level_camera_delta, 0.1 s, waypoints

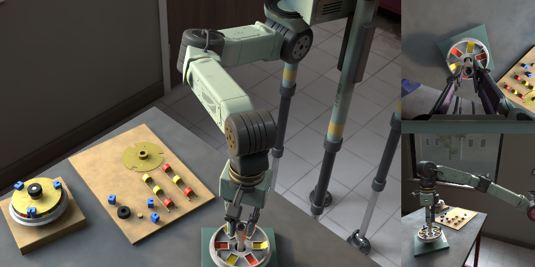R 80 828 626, 0 100 0, -94 0 35, 20. Base. Camera 1780, 0 68 73, 100 0 0

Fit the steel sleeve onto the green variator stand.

R500521500500500500480 B500500500
